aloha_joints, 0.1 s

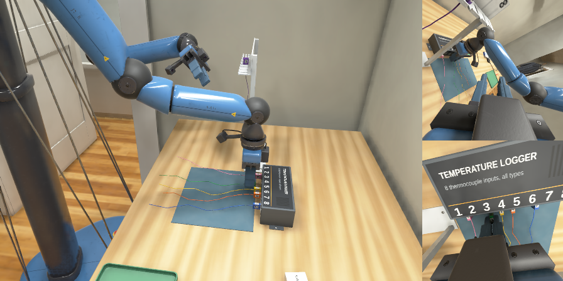R joints 10 24 57 0 -81 10, 559 -296 38, 0 0 -100, -34 -94 0, 7. L joints -14 3 100 73 -76 -24, 454 -93 291, 6 -97 -22, -63 -21 74, 26. Torso joints 804. Base. Camera 301 -1018 609, 17 85 -50, 98 -19 0
[-0.249, 0.045, 1.745, 1.278, -1.321, -0.412, 0.28, 0.166, 0.412, 0.991, -0.001, -1.406, 0.178, 0.07, 0.804, 0.000, 0.000, 0.000]

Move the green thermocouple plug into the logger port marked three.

[-0.249, 0.044, 1.745, 1.279, -1.321, -0.412, 0.28, 0.166, 0.420, 0.980, -0.001, -1.402, 0.179, 0.00, 0.804, 0.000, 0.000, 0.000]
